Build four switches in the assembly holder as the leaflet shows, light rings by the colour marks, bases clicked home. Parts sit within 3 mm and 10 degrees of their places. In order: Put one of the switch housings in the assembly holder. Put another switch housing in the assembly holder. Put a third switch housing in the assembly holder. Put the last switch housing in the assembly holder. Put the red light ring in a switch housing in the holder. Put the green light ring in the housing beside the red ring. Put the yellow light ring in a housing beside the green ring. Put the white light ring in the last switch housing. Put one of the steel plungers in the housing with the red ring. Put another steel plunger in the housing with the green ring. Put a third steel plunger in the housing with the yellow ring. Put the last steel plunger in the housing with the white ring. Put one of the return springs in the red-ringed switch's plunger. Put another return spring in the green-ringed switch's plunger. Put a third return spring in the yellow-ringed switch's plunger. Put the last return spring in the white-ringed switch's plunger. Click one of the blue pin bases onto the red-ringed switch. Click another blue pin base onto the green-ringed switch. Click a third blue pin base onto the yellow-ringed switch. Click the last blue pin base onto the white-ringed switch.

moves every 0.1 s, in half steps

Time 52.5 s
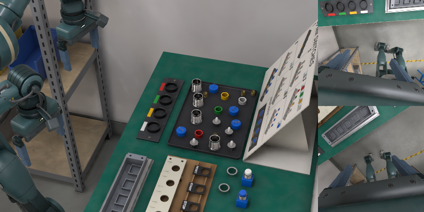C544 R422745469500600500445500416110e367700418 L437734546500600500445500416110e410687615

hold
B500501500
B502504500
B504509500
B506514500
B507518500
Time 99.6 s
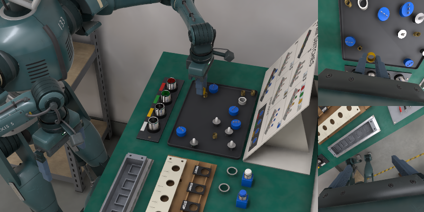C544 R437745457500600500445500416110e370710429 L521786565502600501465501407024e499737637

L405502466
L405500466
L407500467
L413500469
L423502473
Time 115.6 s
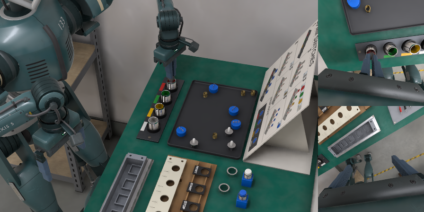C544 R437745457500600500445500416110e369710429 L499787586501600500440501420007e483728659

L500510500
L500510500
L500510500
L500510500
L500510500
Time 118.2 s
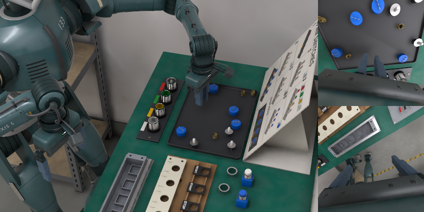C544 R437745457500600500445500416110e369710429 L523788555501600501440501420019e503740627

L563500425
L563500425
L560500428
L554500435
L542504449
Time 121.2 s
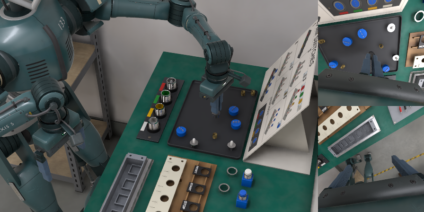C544 R437745457500600500445500416110e369710429 L532781540502600500440501420006e508739609

L430500556
L429502558e485496569
L427502556
L427502556
L429502555
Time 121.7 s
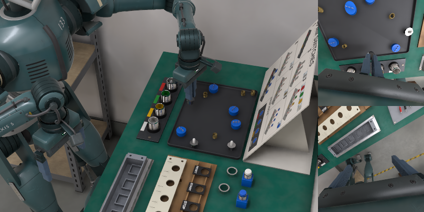C544 R437745457500600500445500416110e369710429 L513781555502600500440501420006e504739627

L430502556
L430502556
L438500550
L448502542
L462506528
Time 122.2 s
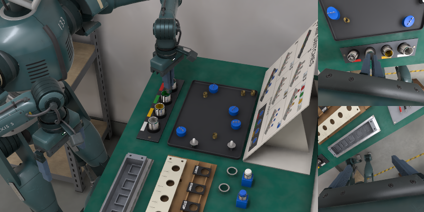C544 R437745457500600500445500416110e369710429 L497782569502600500440501420006e497736642

L477510517
L491508508
hold
hold
hold
L500504500
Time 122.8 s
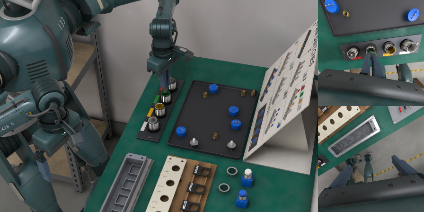C544 R437745457500600500445500416110e369710429 L495783570501600500440501420006e495736645

L500508500
L501510498
L501510498
L500510500
L500510500
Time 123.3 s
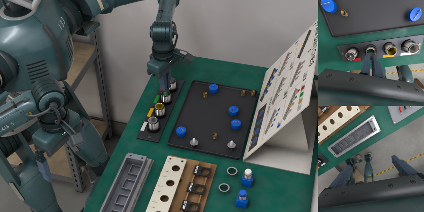C544 R437745457500600500445500416110e369710429 L495786570501600500440501420006e495737645

L500510500
L500510500
L500510500
L500510500
L500510500
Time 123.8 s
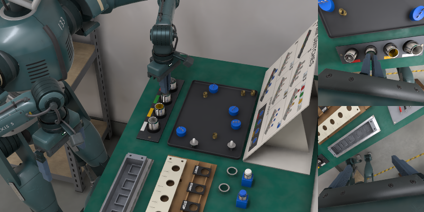C544 R437745457500600500445500416110e369710429 L495789570501600500440501420006e495737645

L500510500
L500510500
L500510500
hold
hold
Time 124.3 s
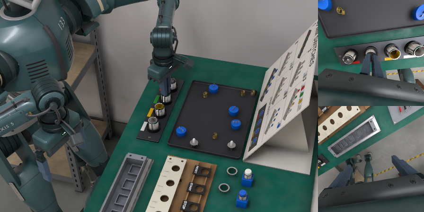C544 R437745457500600500445500416110e369710429 L495791570501600500440501420006e495738645

hold
L500500500500500500508
hold
hold
hold
L501494498
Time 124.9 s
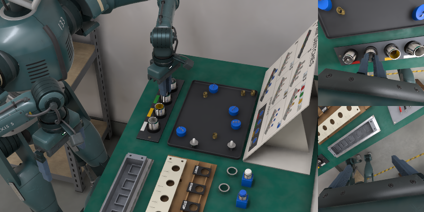C544 R437745457500600500445500416110e369710429 L495791570501600501440501420014e495738645

L503484497
L510482488500500500504
L525490474
L542496457e527506454
L557500441
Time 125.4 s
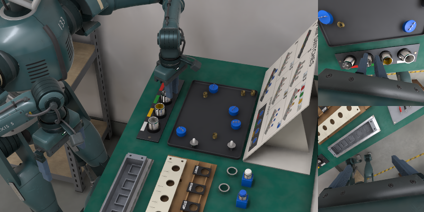C544 R437745457500600500445500416110e369710429 L502788563501600501440501420018e498739639

L565500432
L569500427
L569500427
L569500427
L569500427
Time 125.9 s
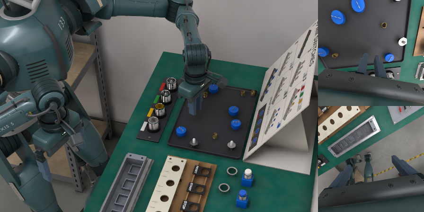C544 R437745457500600500445500416110e369710429 L520788543500600501440501420018e506742618

L570500426
L570500426
L570500426
L567500431
L561500436e497480415
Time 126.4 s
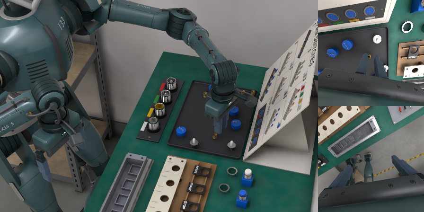C544 R437745457500600500445500416110e369710429 L536787525500600501440501420018e508741594

L550502448e493480428
L534506466
L520508483
L508504494
L501502498
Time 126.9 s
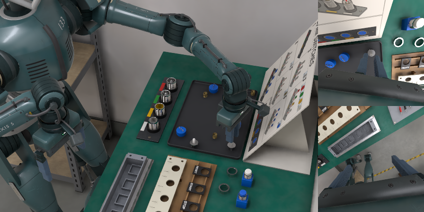C544 R437745457500600500445500416110e369710429 L544788517501600501440501420018e506738582

hold
hold
L500512500
L500522500
L500524500
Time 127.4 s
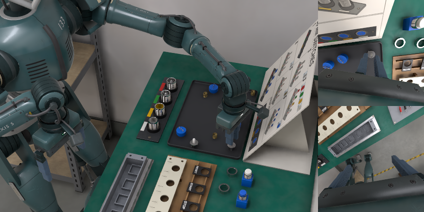C544 R437745457500600500445500416110e369710429 L544792516501600500440501420018e506740582

L500520500
L500512500
hold
hold
L500500500500498500489
hold
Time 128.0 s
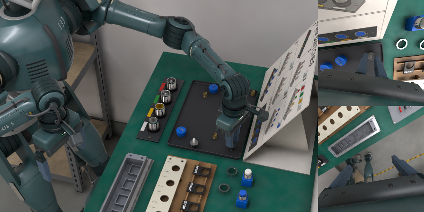C544 R437745457500600500445500416110e369710429 L544794516501600500440501420016e506741581

L500500500500500500500
hold
L500492500
L500478500
L496458502
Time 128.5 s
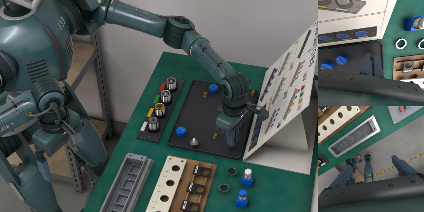C544 R437745457500600500445500416110e369710429 L544792516501600500440501420007e506740582

L486442509
L472446520
L451468535
L434488546e508506573
L424496554
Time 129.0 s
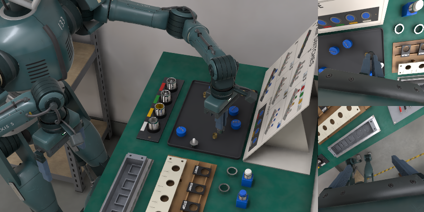C544 R437745457500600500445500416110e369710429 L534781523502600500440501420007e508738594

L419500557
L416502557
L417502556
L417502556
L416502557
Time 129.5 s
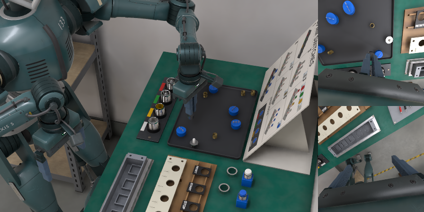C544 R437745457500600500445500416110e369710429 L512781539502600500440501420007e507742613

L416502557e489498559
L422502554
L428502549
L443504538
L462508525
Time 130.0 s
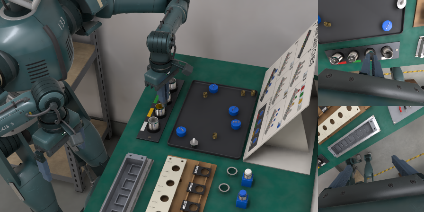C544 R437745457500600500445500416110e369710429 L493782553502600500440501420007e504741625

L480510514
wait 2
L500500500
hold
L500502500
L500506500
